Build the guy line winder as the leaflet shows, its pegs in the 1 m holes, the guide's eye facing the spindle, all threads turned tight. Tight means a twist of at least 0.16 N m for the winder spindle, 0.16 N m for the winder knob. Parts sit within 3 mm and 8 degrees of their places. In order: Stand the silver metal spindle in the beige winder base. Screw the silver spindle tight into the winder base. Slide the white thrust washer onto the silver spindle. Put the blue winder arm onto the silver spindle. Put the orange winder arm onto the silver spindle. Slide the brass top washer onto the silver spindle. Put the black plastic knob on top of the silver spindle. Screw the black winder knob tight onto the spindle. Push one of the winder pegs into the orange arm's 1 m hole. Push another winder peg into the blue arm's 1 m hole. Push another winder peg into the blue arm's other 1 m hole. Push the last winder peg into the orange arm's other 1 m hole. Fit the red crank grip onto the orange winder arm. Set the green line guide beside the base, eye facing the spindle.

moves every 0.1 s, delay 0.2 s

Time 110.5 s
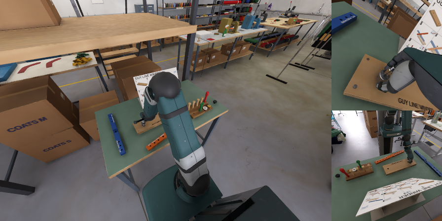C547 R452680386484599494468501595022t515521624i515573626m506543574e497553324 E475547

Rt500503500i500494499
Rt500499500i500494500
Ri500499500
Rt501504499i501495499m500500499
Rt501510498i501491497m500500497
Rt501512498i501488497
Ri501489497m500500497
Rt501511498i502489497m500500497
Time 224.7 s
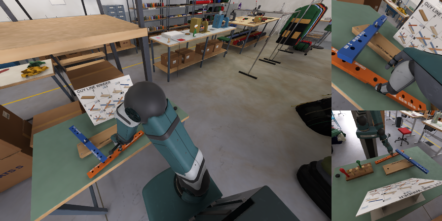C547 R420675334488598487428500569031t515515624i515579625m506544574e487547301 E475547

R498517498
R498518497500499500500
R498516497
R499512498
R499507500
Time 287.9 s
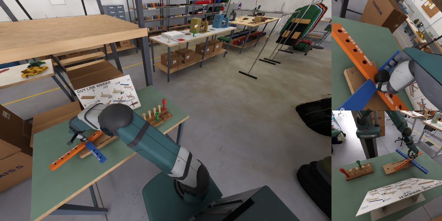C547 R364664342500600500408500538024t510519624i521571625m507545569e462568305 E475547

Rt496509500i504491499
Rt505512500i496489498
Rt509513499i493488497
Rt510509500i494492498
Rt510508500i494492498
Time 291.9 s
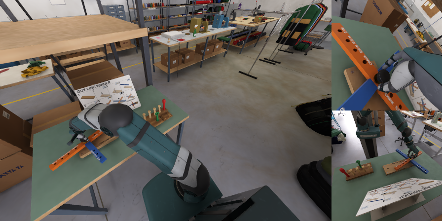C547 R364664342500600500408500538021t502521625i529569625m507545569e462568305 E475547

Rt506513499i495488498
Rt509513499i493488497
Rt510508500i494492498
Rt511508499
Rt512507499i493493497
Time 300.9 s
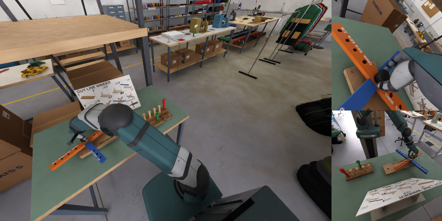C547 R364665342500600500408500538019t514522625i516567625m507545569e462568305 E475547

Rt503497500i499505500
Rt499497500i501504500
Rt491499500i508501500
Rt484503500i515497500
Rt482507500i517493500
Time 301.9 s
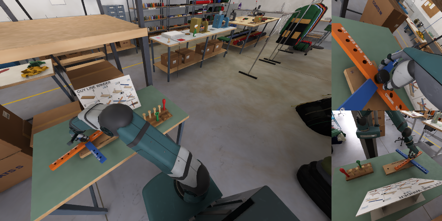C547 R364665342500600500408500538009t498529625i532561625m507545569e462568305 E475547

Rt511507499i494492497
Rt512507499i493493497
Rt513508498i493493496
Rt513509498i492493497
Rt513510498i492492497
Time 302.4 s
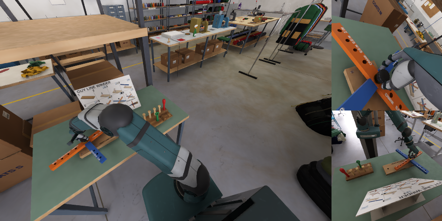C547 R364665342500600500408500538014t503525625i527563625m507545569e462568305 E475547

Rt513511497i492491497
Rt512513497
Rt510514497
Rt504500499i498502500
Rt503497499i499505500
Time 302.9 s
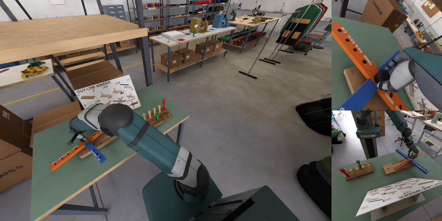C547 R364665342500600500408500538019t515522625i516567625m507545569e462568305 E475547

Rt501496500i499505500
Rt495498500i505503500
Rt486502500i512499500
Rt482506500i517494500
Rt486508500i514492500
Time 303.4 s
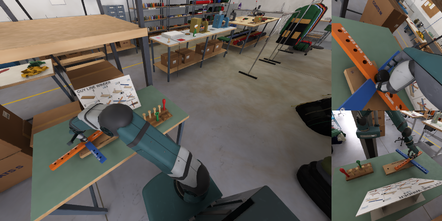C547 R364664342500600500408500538024t511519624i520572625m507545569e462568305 E475547

Rt495509500i506491499
Rt503512500i497489498
Rt508513499i493488497
Rt510509500
Ri495492498
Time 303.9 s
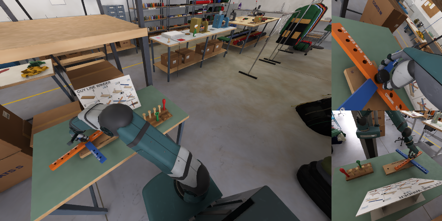C547 R364664342500600500408500538009t499528625i531561624m507545569e462568305 E475547

Rt511508499i494492497
Rt512508498i493493497
Rt513508498i492493497
Rt514509498i492492497
Rt513511497i492491497
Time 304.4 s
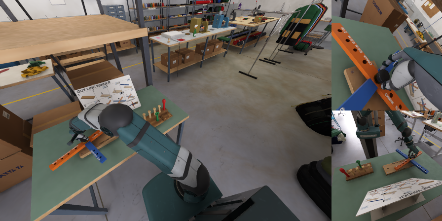C547 R364664342500600500408500538014t504525625i526564625m507545569e462568305 E475547

Rt512512497i493490497
Rt511514497
Rt505501500i497502500
Rt503498499i499504500
Rt502497499i499505500
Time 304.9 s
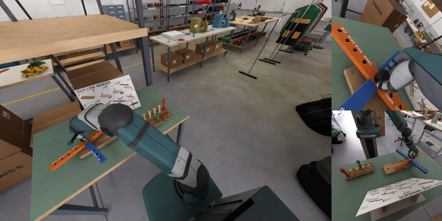C547 R364665342500600500408500538019t516521625i515567625m507545569e462568305 E475547

Rt498497500i503504500
Rt489500500i510501500
Rt483504500i516496500
Rt483508500i516492500
Rt490509500i509491499
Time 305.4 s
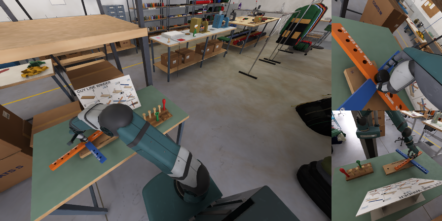C547 R364664342500600500408500538023t507519624i524571625m507545569e462568305 E475547

Rt500511500i500490499
Rt507513499i494488497
Rt509512499i493489497
Rt510508500i494492498
Rt511507499i494492497
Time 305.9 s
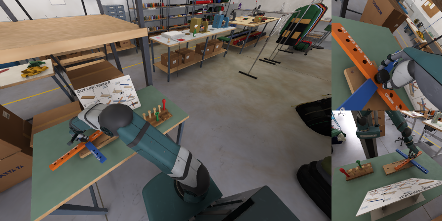C547 R364665342500600500408500538009t499529624i531561625m507545569e462568305 E475547

Rt512507499i493493497
Rt513508498i493493496
Rt513509498i492492497
Rt514510498i493492497
Rt513512497i493491497
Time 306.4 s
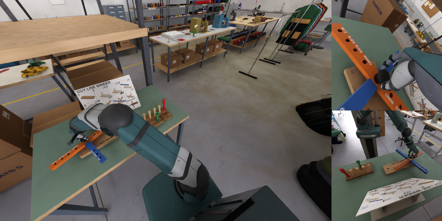C547 R364665342500600500408500538016t505524625i524565625m507545569e462568305 E475547

Rt512513497
hold
Rt504499499i498503500
Rt503496499i499505500
Rt500496500
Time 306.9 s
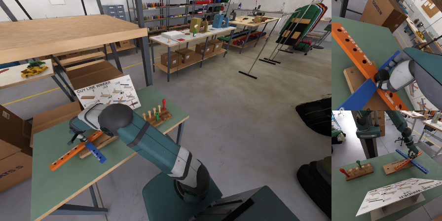C547 R364665342500600500408500538019t515522625i515567625m507545569e462568305 E475547

R500500500t493499500i506502500
Rt485503500i514498500
Rt482507500i517494500
Rt487508500i513492500
Rt496510500i503491499
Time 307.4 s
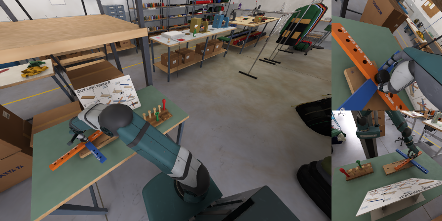C547 R364665342500600500408500538021t503521624i528569625m507545569e462568305 E475547

Rt505512500i496489498
Rt509513499i493488497
Rt510509500i494491498
Rt510508500i494492498
Rt511507499i494493497
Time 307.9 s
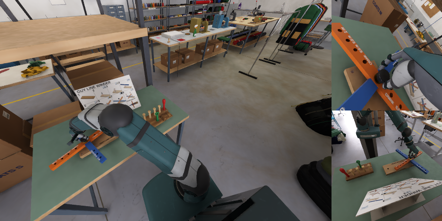C547 R364665342500600500408500538009t499529625i530561625m507545569e462568305 E475547

Rt512508498i493493497
Rt513509498i492493497
Rt514510498i492492497
Rt514511497i493491497
Rt512513497i494490497
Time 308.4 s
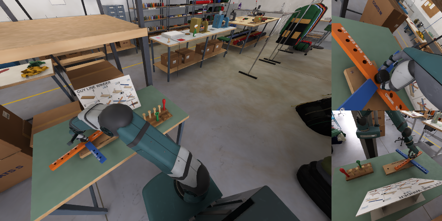C547 R364665342500600500408500538017t507523625i522565625m507545569e462568305 E475547

Rt510514497i497489497
Rt505500499i498502500
Rt503497499i499505500
Ri499505500
Rt497498500i504503500
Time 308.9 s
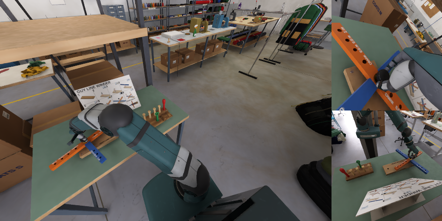C547 R364665342500600500408500538021t516520624i515569625m507545569e462568305 E475547

Rt488501500i511499500
Rt482505500i517495500
Rt483508500i515493500
Rt492509500i507492499
Rt502511500i499490498
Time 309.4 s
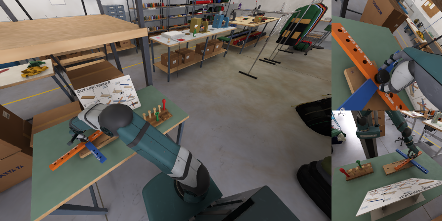C547 R364665342500600500408500538019t500522624i531568625m507545569e462568305 E475547

Rt509513499i494487497
Rt511509500i494490498
Ri494492498
Rt511508499i494493497
Rt511508499i493493497
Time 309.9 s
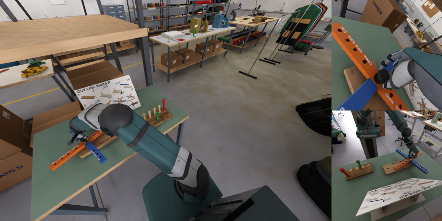C547 R364665342500600500408500538010t500528625i530561625m507545569e462568305 E475547

Rt513508498i493493497
Rt514509498i492492497
Rt514510497i492492497
Rt513512497i493491497
Rt511513497
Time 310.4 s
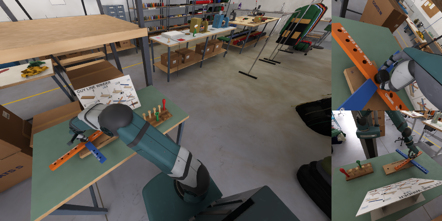C547 R364665342500600500408500538017t508523625i521566625m507545569e462568305 E475547

Rt506501500i497501500
Rt504498500i498504500
Rt503497500i498505500
Rt499497500i501504500
Rt491499500i508501500
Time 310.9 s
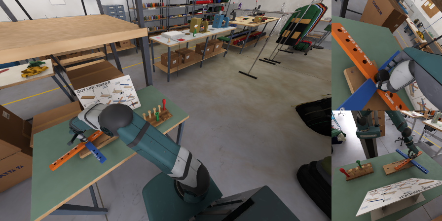C547 R364665342500600500408500538022t516520625i514570625m507545569e462568305 E475547

Rt484503500i515497500
Rt482507500i517493500
Rt489509499i511492499
Rt498511499i502490499
Rt507513499i495488498
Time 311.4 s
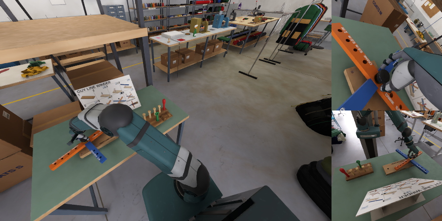C547 R364665342500600500408500538017t498524625i532566625m507545569e462568305 E475547

Rt509513499i493488497
Rt510508500i494492498
Rt510508499
Rt512507499i494493497
Rt513508498i493493496
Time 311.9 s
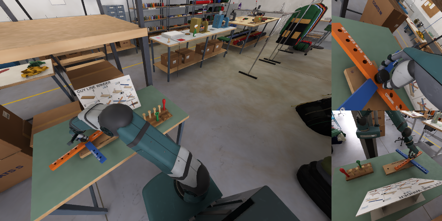C547 R364665342500600500408500538010t500528624i529561625m507545569e462568305 E475547

Rt514508498i492493496
Rt515509498i492492497
Rt515510498i492492497
Rt516511498i494491498
hold
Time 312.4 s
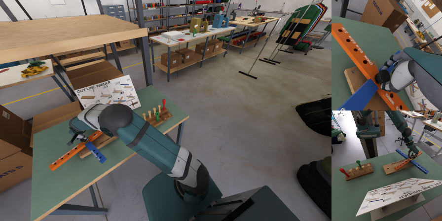C547 R364665341500600500407500538016t504524624i520565625m507545569e462568305 E475547

Rt512499500i496503500
Rt511496500i498506500
Rt508496500
Rt496498500i505503500
Rt486501500i512499500
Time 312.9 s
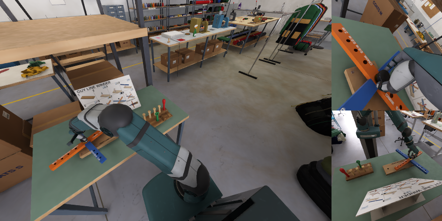C547 R364665341500600500408500538023t517519624i515571625m507545569e462568305 E475547

Rt482506500i517494500
Rt486509500i514492500
Rt495510500i506491499
Rt503512500i497489498
Rt508513499i493488497
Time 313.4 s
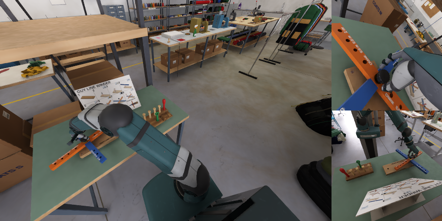C547 R364665342500600500408500538013t498526624i533564625m507545569e462568305 E475547

Rt510509500
Rt510508500i494492498
Rt511507499i494493497
Rt512507499i493493497
Rt514507498i492493496
Rt517508498i492493497
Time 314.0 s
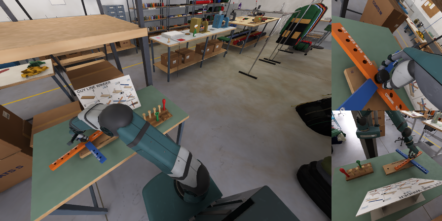C547 R364665341500600500408500538010t499528624i528562625m507545569e462568305 E475547

Rt518508498i492493497
Rt519510499i493492498
hold
Rt514510499i498492498
Rt513504500i499497499
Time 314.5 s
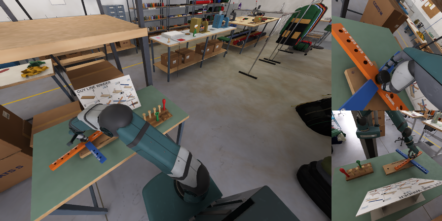C547 R363665341500600500407500538016t503524623i518565625m507545569e462568304 E475547

Rt512496501i498504500
Rt513494501i498506500
Rt507496500
hold
Rt499499500i501501500
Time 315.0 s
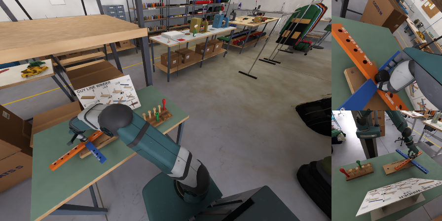C547 R364665341500600500408500538023t516519624i515570625m507545569e462568305 E475547

hold
Ri500501500m500500501
Rt499502500i500502500m500499504
Rm499499505
Rt499500500i500503500
hold
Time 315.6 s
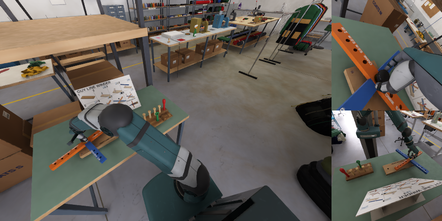C547 R364665342500600500408500538025t516518624i515573625m507544572e462568305 E475547

R500501500
hold
hold
R500500500
R500501500
hold
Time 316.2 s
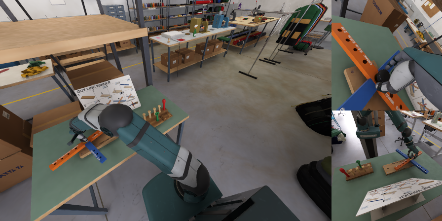C547 R364665342500600500408500538026t515518624i515576625m506544574e462568305 E475547

hold
R501500500
R501501500
hold
R500501500
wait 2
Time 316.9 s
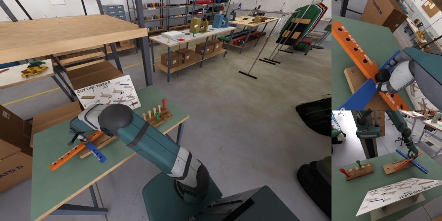C547 R364666342500600500408500538026t515518624i515576625m506544574e462568305 E475547

R500500500
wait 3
R500499500
R500498500
R500497500
hold
R501498500
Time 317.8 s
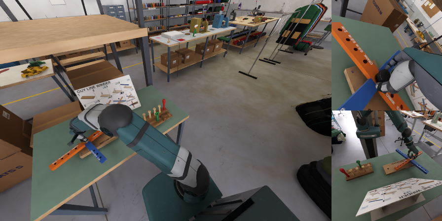C547 R364665342500600500408500538026t515518624i515576625m506544574e462568305 E475547

hold
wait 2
Rt500505500i500496500
hold
Rt500505500i500496500
Rt500499500i500496500
